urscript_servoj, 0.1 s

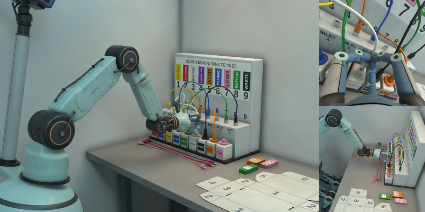R joints -5 38 104 6 -57 89, 710 42 153, 99 0 -11, -1 -100 -4, 1, tips 0 -12 133, 3 3 133, -8 5 132. Torso joints 150. Base. Camera -595 -1218 610, 63 75 -21, 76 -65 0
servoj([-0.0860, 0.6665, 1.8070, 0.1068, -0.9985, 1.5478])
rq_move(254)
set_thumb([0.000, -0.012, 0.133])
set_index([0.003, 0.003, 0.133])
set_middle([-0.008, 0.005, 0.132])
set_torso([0.150])
set_base([0.000, 0.000, 0.0000])

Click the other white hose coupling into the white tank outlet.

servoj([-0.0866, 0.6676, 1.8038, 0.1075, -0.9964, 1.5472])
rq_move(255)
set_thumb([0.000, -0.002, 0.126])
set_index([-0.011, -0.006, 0.122])
set_middle([0.002, -0.001, 0.123])
